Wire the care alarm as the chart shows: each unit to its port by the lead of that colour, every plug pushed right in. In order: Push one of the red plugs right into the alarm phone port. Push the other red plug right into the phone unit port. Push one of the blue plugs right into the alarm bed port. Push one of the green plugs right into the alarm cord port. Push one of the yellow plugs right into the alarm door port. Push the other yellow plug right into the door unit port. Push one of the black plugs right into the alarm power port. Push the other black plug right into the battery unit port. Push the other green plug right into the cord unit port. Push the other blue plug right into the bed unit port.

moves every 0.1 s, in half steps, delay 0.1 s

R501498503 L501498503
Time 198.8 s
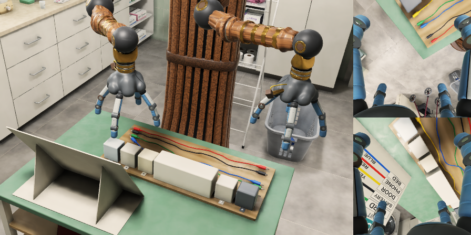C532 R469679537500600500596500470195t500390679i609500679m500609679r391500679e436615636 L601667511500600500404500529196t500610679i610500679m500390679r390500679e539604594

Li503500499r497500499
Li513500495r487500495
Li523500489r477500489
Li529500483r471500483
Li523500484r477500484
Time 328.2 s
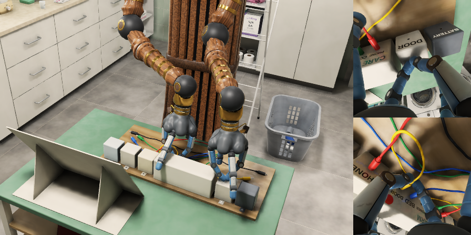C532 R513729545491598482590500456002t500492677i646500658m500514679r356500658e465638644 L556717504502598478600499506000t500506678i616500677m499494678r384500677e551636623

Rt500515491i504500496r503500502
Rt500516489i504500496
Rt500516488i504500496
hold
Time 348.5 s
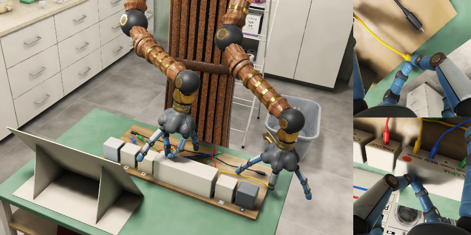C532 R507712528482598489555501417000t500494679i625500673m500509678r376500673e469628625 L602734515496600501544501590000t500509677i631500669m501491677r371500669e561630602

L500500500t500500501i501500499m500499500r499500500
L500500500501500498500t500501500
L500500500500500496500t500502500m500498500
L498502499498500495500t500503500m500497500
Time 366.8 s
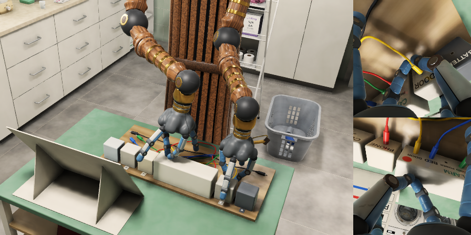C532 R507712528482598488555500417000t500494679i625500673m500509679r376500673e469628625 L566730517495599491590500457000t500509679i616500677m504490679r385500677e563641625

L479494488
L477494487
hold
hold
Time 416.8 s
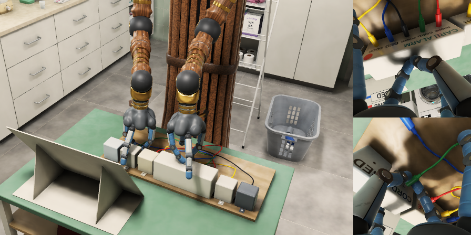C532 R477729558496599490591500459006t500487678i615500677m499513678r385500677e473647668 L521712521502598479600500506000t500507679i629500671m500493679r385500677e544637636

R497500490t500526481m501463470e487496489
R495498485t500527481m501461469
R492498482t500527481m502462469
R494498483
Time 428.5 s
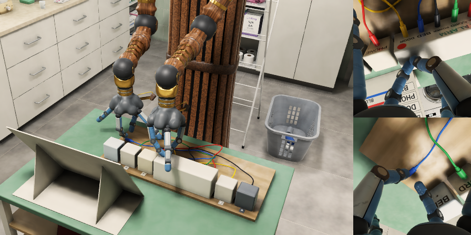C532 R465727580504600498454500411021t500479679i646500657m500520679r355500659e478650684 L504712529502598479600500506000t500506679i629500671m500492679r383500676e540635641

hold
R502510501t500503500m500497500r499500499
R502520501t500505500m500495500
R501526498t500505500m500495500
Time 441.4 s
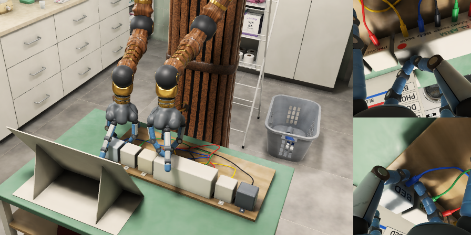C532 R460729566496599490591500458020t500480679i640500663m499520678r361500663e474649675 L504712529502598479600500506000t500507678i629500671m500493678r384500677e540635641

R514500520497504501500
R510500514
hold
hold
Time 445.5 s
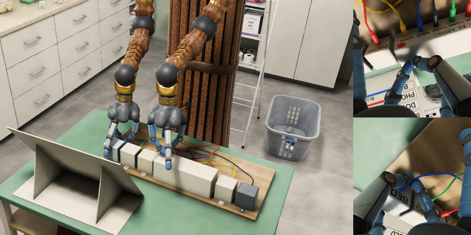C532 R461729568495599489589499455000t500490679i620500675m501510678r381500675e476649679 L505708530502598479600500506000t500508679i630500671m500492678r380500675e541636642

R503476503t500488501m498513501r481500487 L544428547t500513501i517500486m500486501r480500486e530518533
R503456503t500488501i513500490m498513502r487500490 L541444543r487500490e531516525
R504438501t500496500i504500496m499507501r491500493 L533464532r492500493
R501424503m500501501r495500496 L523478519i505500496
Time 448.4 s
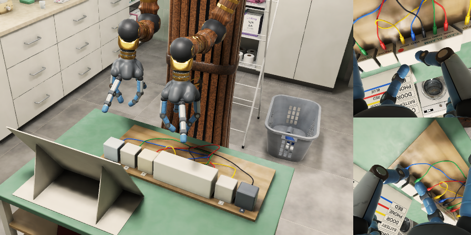C532 R464692584495599489589500455024t500478679i643500660m500522679r354500658e482650692 L516692541501598479600500506025t500522679i643500660m500478679r354500658e552642651

done
